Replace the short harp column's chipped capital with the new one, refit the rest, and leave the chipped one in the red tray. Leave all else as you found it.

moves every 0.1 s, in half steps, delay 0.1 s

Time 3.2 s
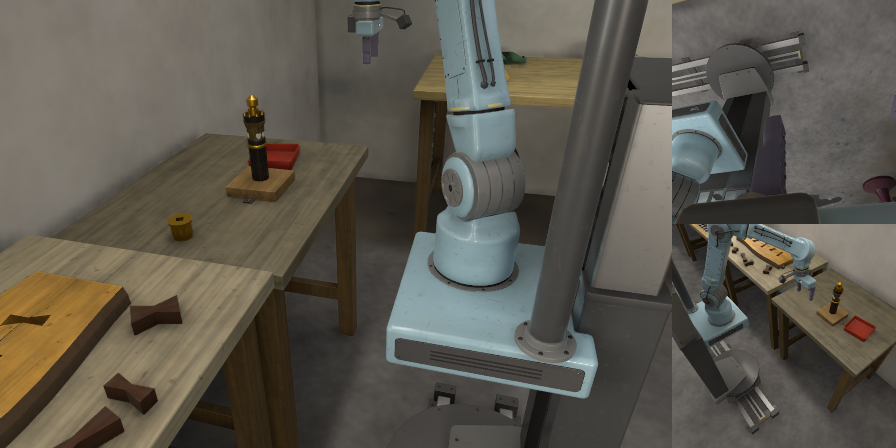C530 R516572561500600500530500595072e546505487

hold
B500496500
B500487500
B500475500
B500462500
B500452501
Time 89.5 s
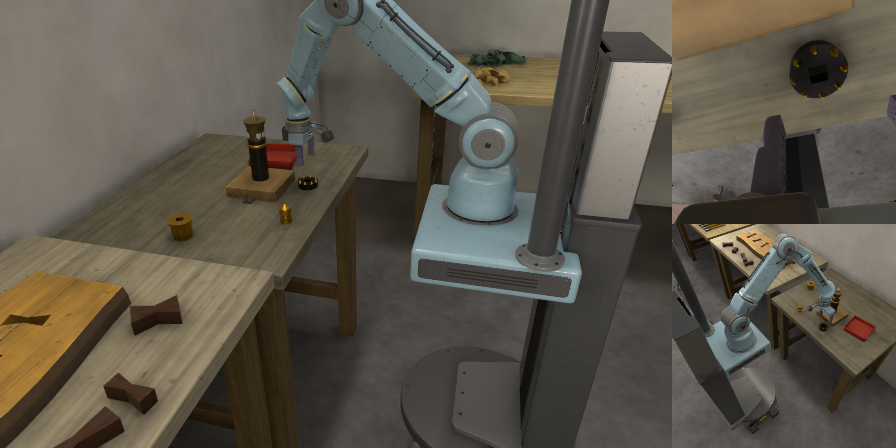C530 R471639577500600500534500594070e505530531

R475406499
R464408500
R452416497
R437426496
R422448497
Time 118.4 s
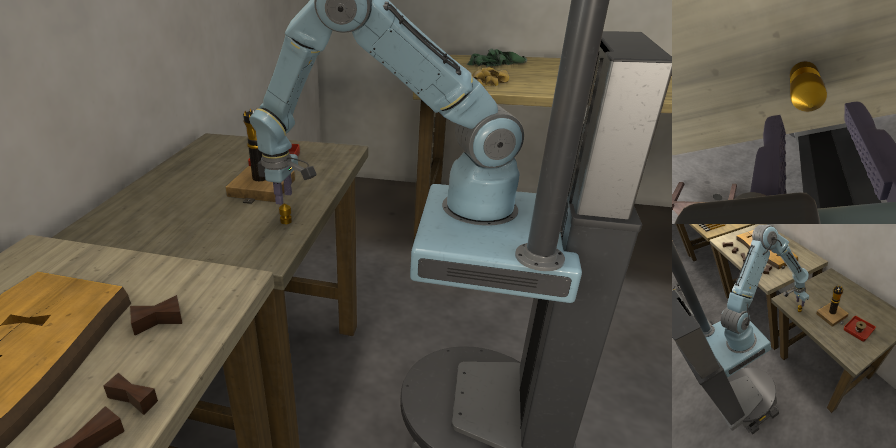C530 R460646529500600500534500594042e501531503

R501544502
R500546504
R503538505
R501522506
R503510505
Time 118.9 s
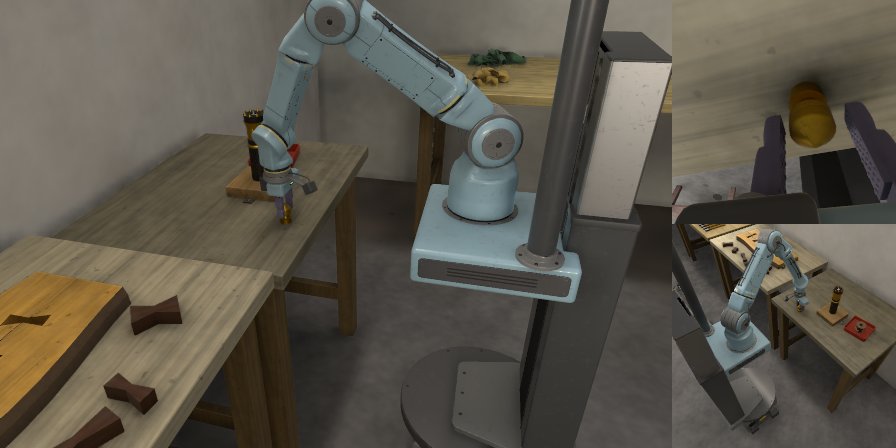C530 R460657530501600500534500594042e496536506

hold
hold
R500500500498500501491
hold
R500498500500500500500
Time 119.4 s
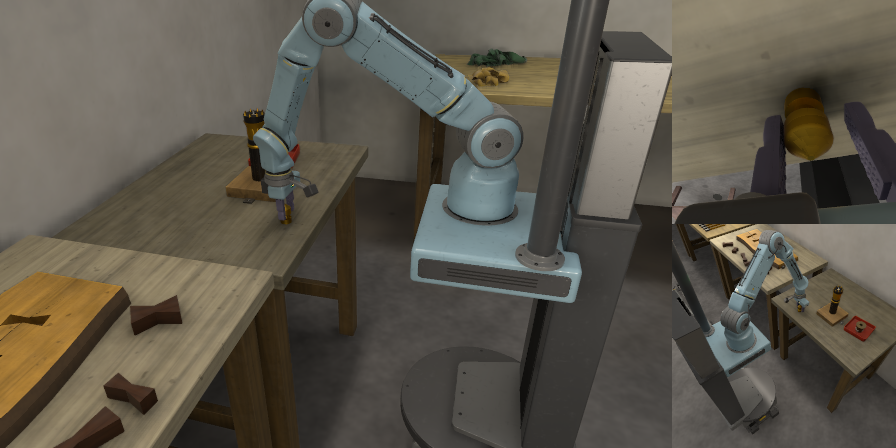C530 R461658530500600500534500594039e496537507

hold
hold
R500500500500500500468
hold
hold
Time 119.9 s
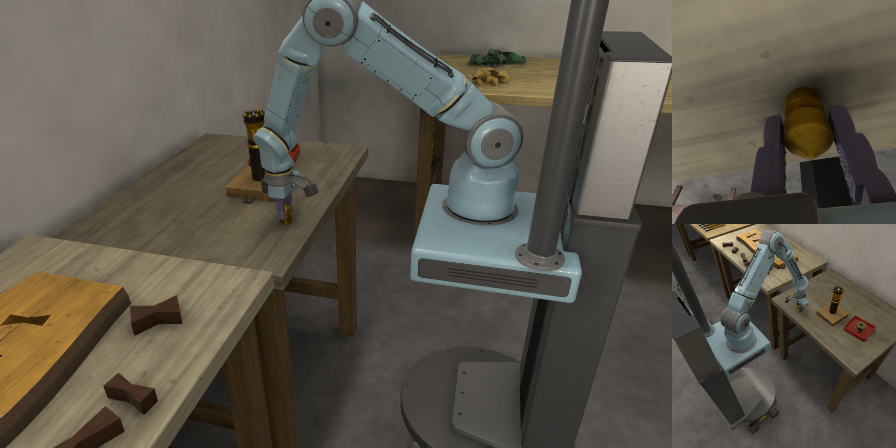C530 R461658530500600500534500594030e496537507

hold
hold
hold
R498484501
R498466501500496500500
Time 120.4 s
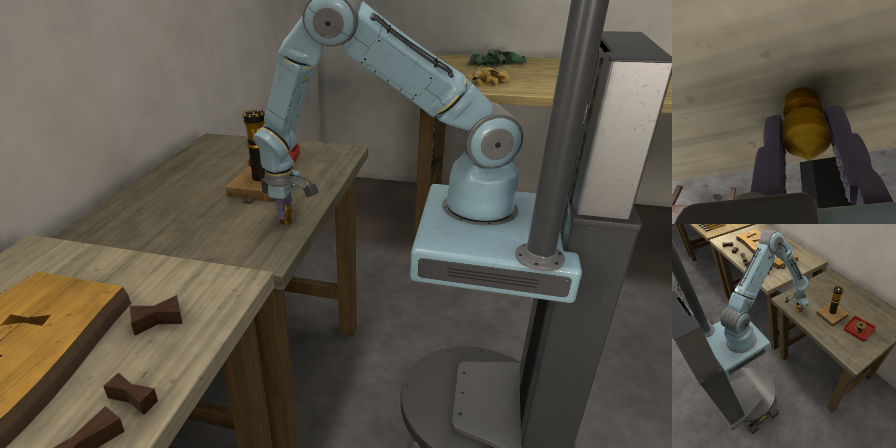C530 R461657530500600500534500594028e496536507

R500440500500480500500
R501420502500462500500
R500408504500448500500
R497402508500438500500e557446507
R495400512500434500500e557450511
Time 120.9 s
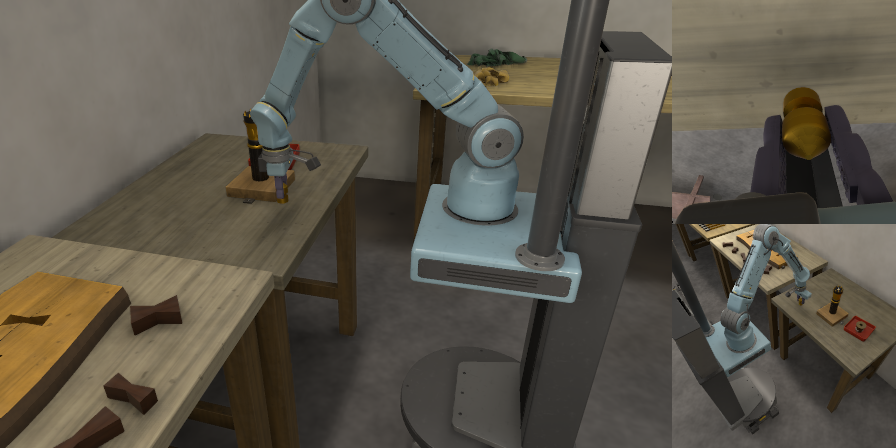C530 R461640531500600500509500600028e506526507

R495400516500432500500e557456520
R494400523500432500500e554462527
R490402530500432500500e546468528
R488408538500434500500e535478529
R486414547498434501500
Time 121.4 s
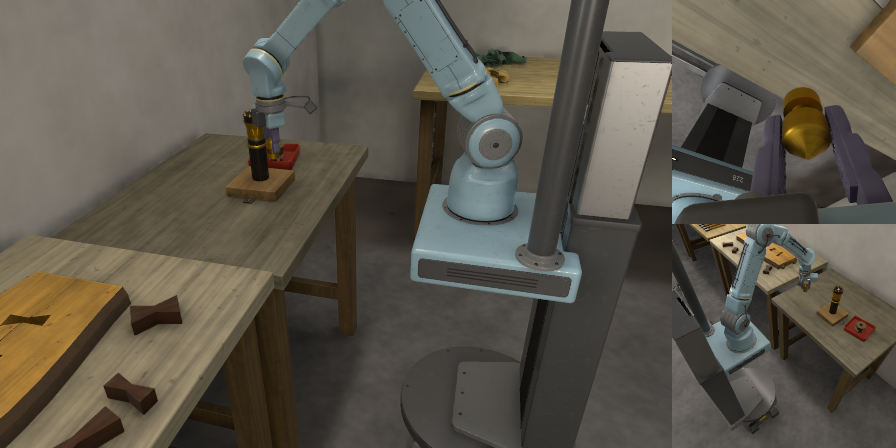C530 R459613536500600500447500585028e521514513

R482422558498432501500
R480432566500432500500
R474444578500432500500
R473458585500434500500
R473472592500432500500
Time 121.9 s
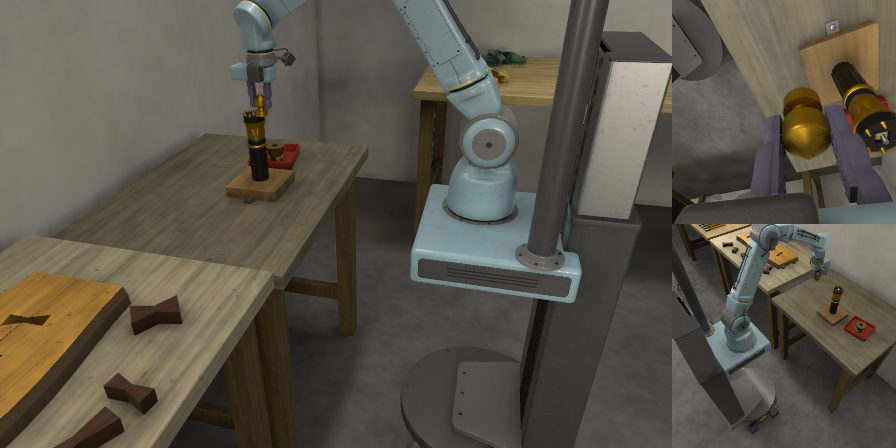C530 R454592553500600500407500536028e524513523

R473486594498432501500
R471502598498432501500
R472516595500434500500
R479530573500442500500
R484540553501450502500
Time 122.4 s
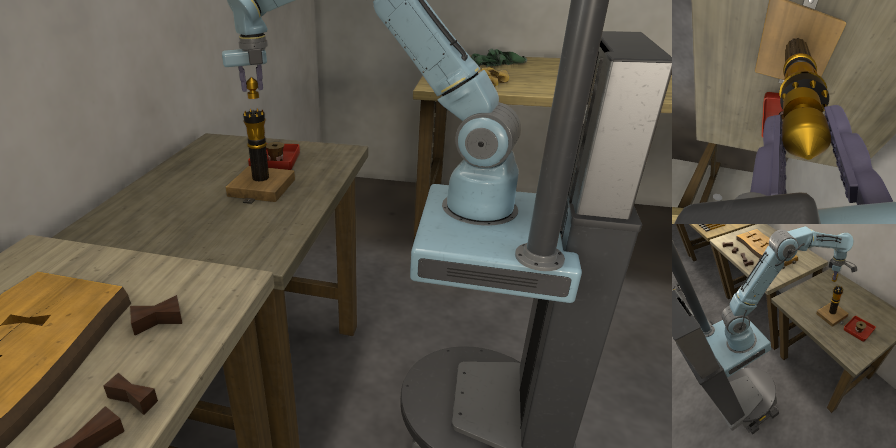C530 R446590578501600500404500474028e517524541

R490540530501464502500
R496532511500476500500e504514530
R498516501e509506522
hold
R499500498
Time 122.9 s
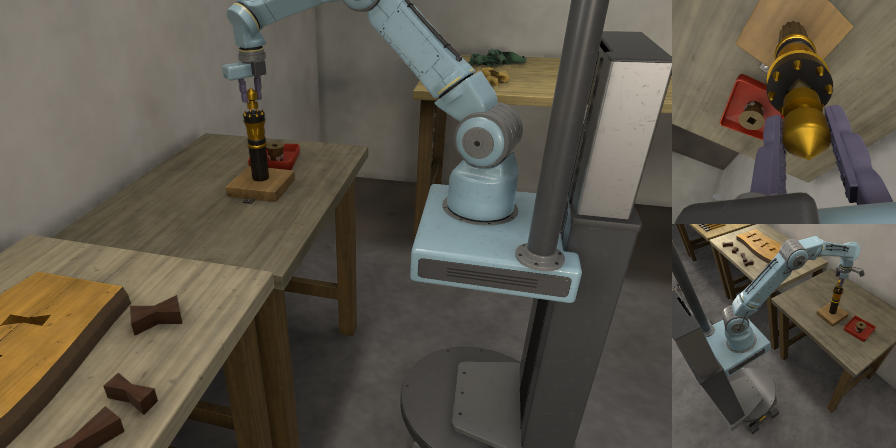C530 R444599586500600500416500447028e515530550

R502500499
hold
R502500499
R502502499
R503506501e508502512
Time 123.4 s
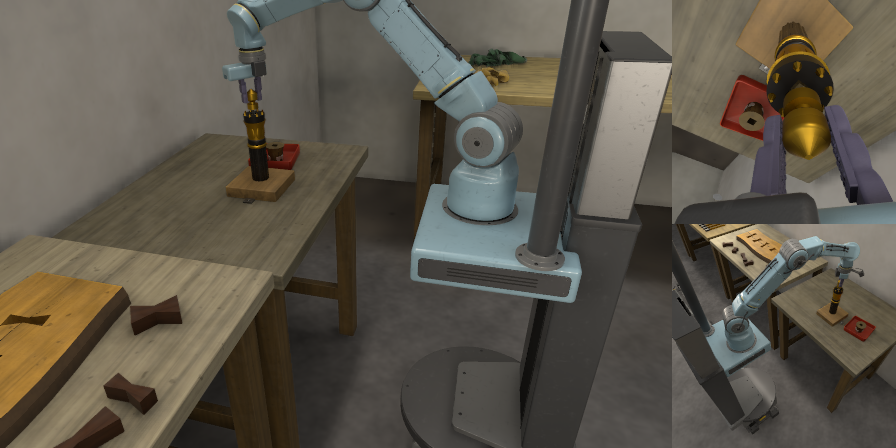C530 R444599586500600500415500447028e515530550

R501510502e508504516
R500510500
R499512498
R499514498
R500500500
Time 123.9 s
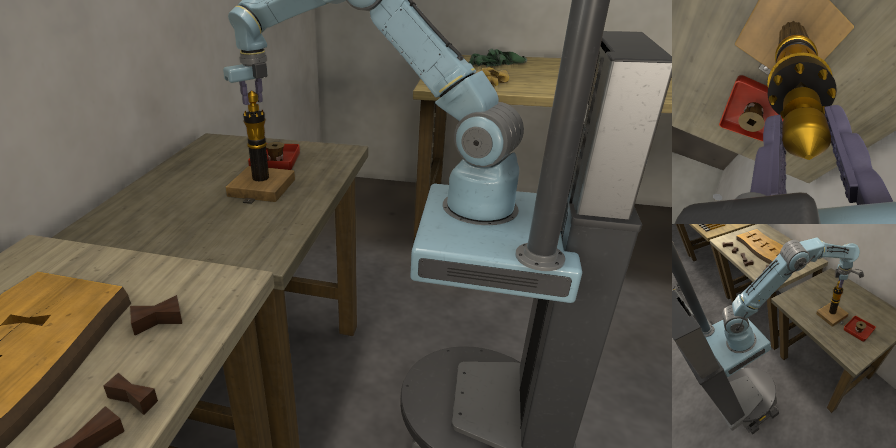C530 R445600586499600500415500447028e516530552

hold
R499500498500500500500
hold
hold
hold
hold
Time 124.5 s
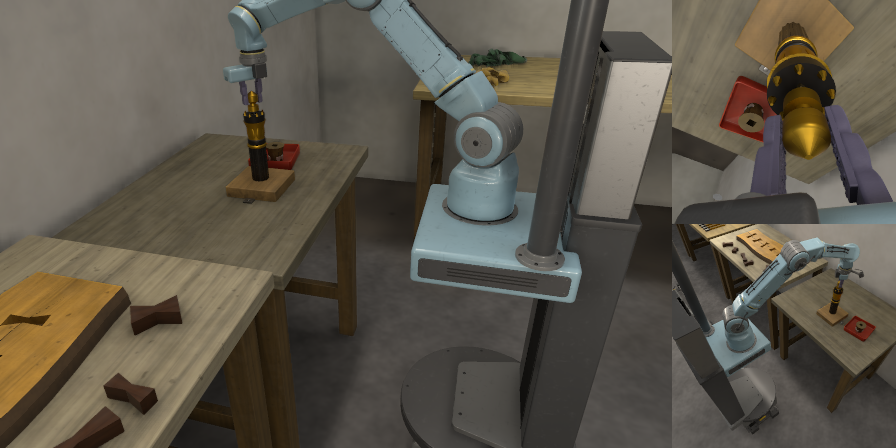C530 R444600586500600500415500447028e516530552

hold
R497500499
R497502499
R499504498
R500506500
R500506500
R500506500
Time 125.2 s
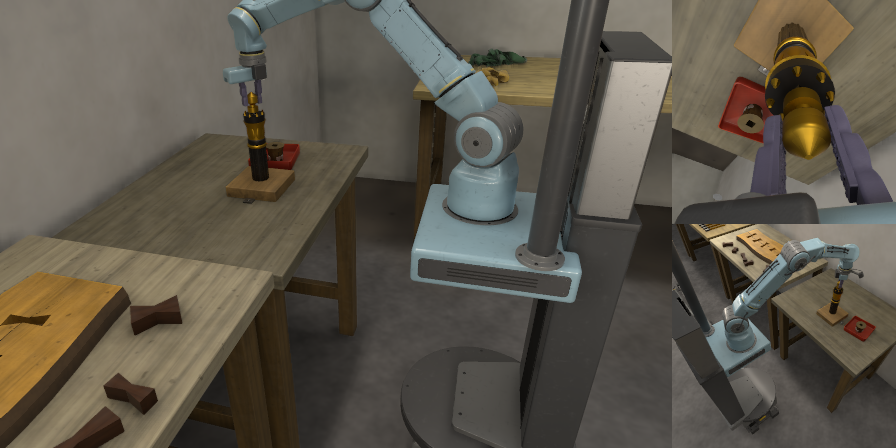C530 R444601586500600500415500447028e516531552

R500504500
hold
hold
R503502496500526500500
R504502494500556500500
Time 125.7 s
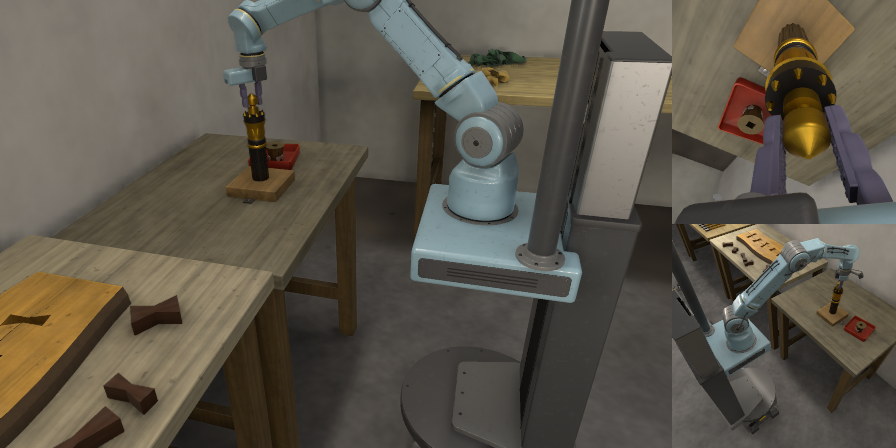C530 R444602586500600500414500449028e516531552

R504502491500582500500
R503504487500598500500
R500504487500604500500
R498504487499604498500
R496504488499606498500
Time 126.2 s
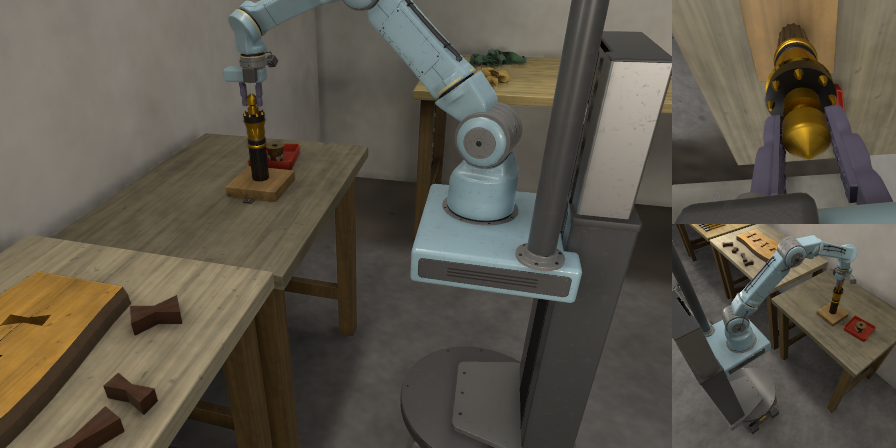C530 R445602583500600500408500539028e513528545

R493504490501606497500
R491504491501606497500
R490504494499610498500
R487504497499612498500
R487504500499612498500
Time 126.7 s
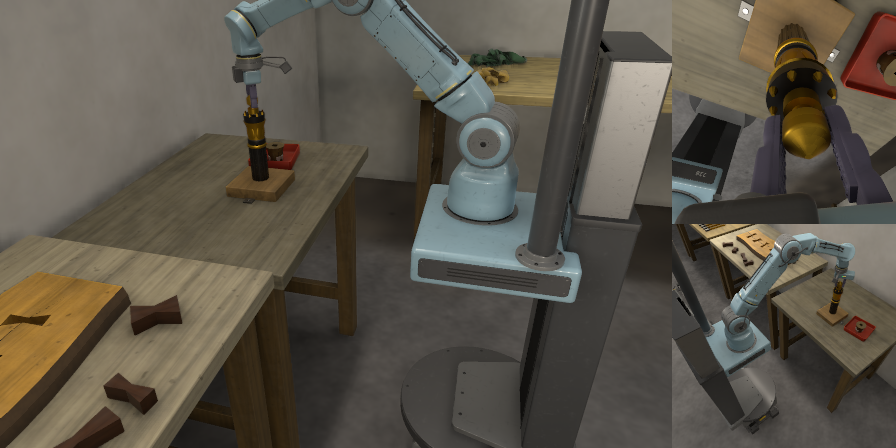C530 R442602580499600500475500597028e510529539

R487504502499614498500
R487504506499614498500e468522476
R489504510499618498500
R490504512499620498500
R494504514499616498500
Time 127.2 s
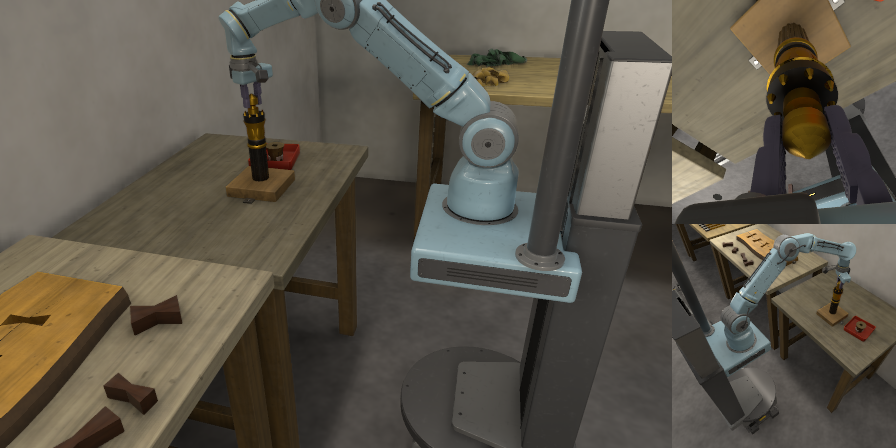C530 R439602581499600500574500567028e502534532

R496506515499618498500
R499506516499618498500
R504506516499616498500
R506506517499618498500
R510506515499618498500e477528480
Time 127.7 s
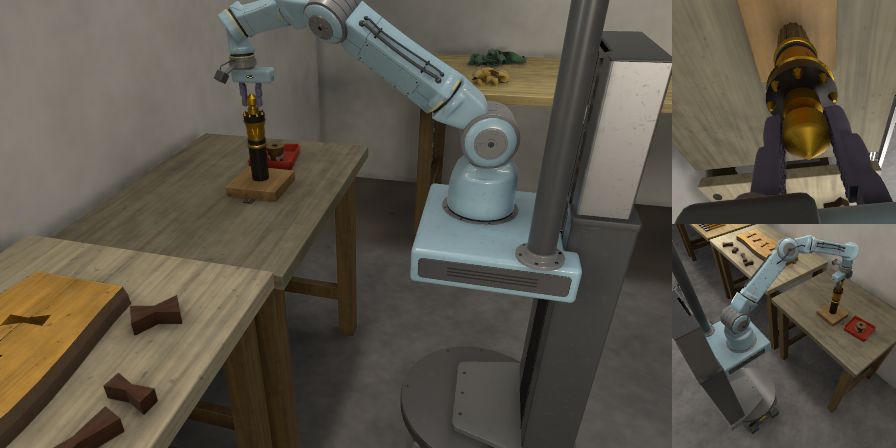C530 R438602585499600500593501464028e496539529

R513506512499618498500
R514506511499618498500
R517506507499618498500
R518506504499616498500
R518506500499618498500
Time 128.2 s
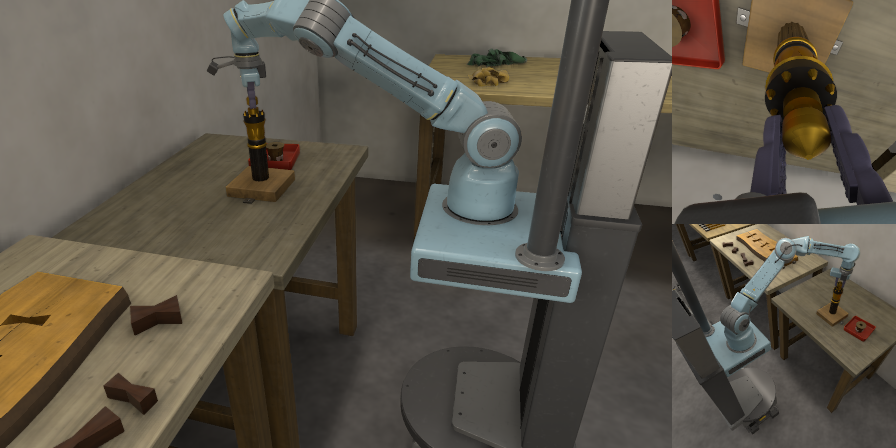C530 R441602587499600501509501400028e491545523

R517506498499618498500
R515506495499612498500
R511506495499592498500e478536480
R509506495499564498500
R506506499499534498500
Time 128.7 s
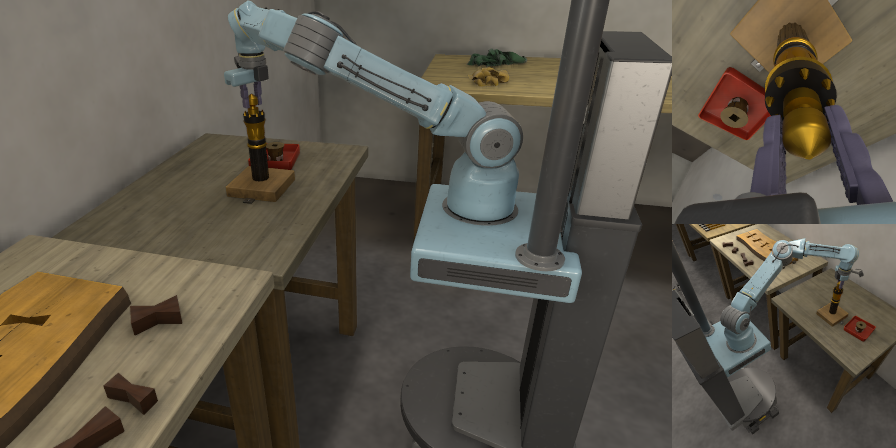C530 R444602586499600501423500436028e486553516

hold
hold
R500500500500500500500
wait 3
R501500502500500500512
hold
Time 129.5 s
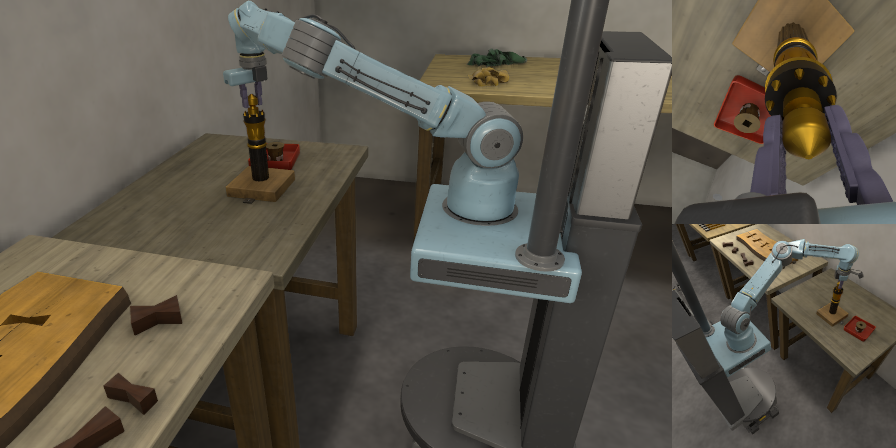C530 R444602586500600501418500443029e485554515

R500500500
hold
R500500500500498500500
R502502504499488498500
R505504509499474498500
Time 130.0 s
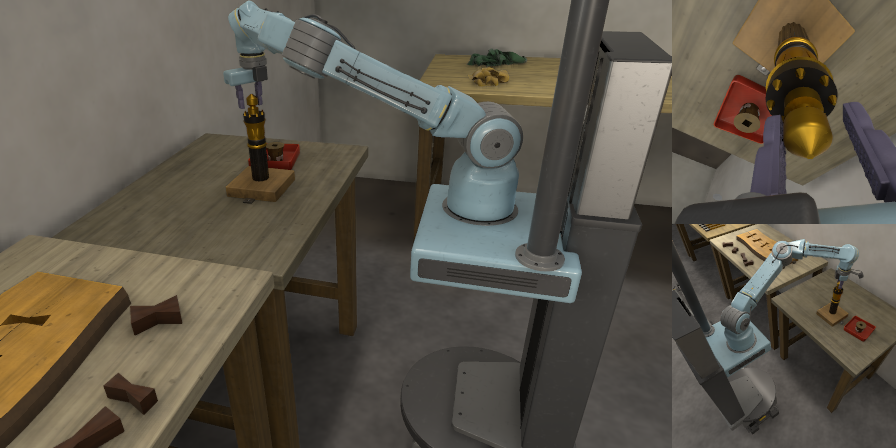C530 R444602586500600501419500442041e485554515

R502504513498448501500
R495502512498422501500
R488500511500402500500
R483500506501390502500
R480498501499384503500
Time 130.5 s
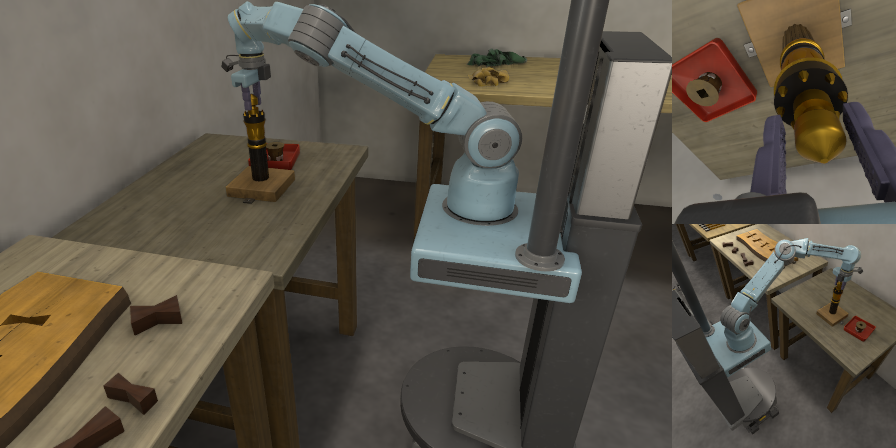C530 R443603589500600500473500404041e488550521

R479498499500382500500
R479500495500382500500
R483500488498384501500e512488519
R486500485500382500500
R489500483500384500500
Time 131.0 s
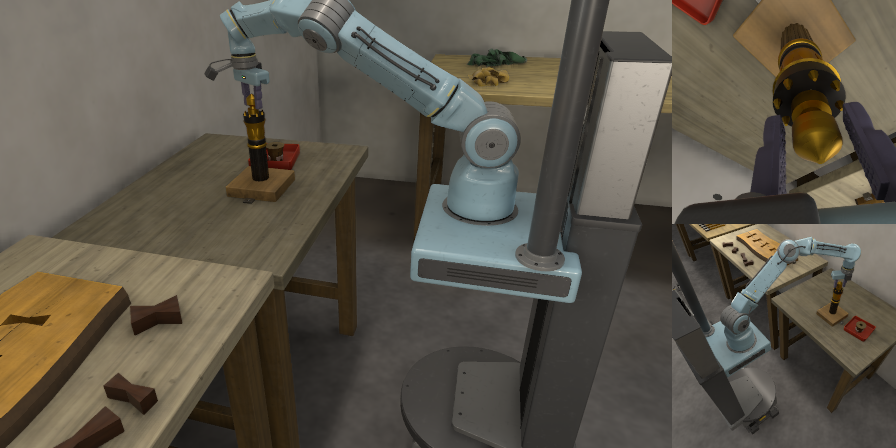C530 R438603587500600500575500433041e493544528

R493500481500382500500
R499498480498382501500
R503500479498382501500
R506500481500384500500
R509500482500382500500
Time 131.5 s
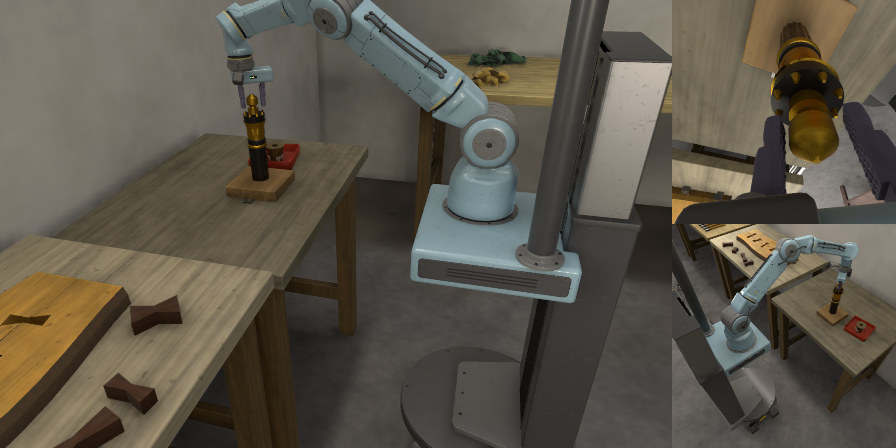C530 R437603582500600499593500538041e499538531

R512500485500382500500
R517498489501386502500
R519500493498386501500
R521500496500390500500e523482515
R519500502500388500500e526482516
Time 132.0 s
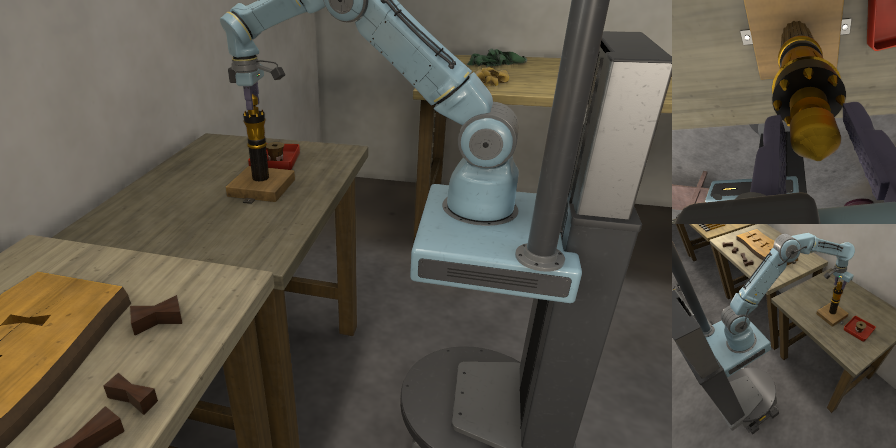C530 R441603579500600500507500600041e506531536

R518498504498392501500e525486523
R517500512498392501500
R514500511500394500500
R511500512501394502500
R508500516499396503500
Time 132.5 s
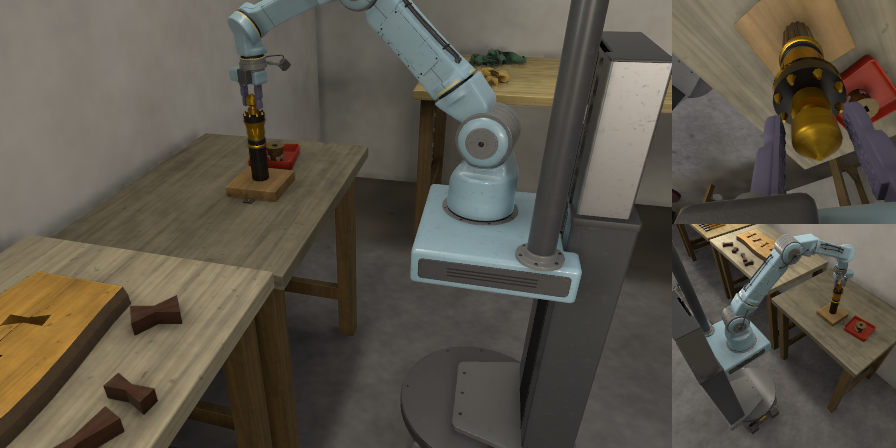C530 R445603581501600500419500558041e513528542

R505500520498396501500
R502500517500400500500
R496500515500406500500
R493500513500416500495
R490500507500438500500
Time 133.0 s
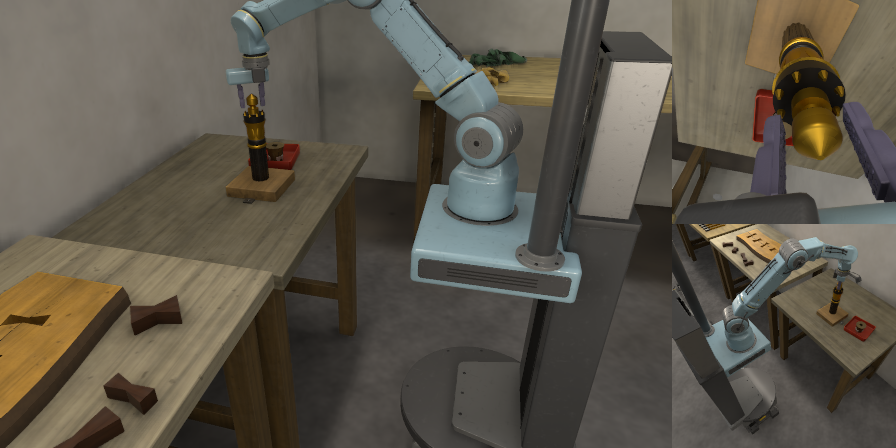C530 R446602585500600500405500468041e516529551

R492500502498464501460
R495500498498484501500
hold
hold
hold
